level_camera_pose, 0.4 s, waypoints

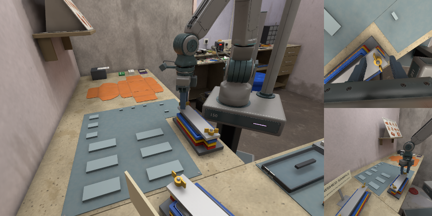R 79 289 578, 0 100 0, 28 0 96, 50. Base. Camera 371, -2 47 88, 100 4 0
R520572395500600500528500596050 B500500500

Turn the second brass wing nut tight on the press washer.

R520572395500600500471500596050
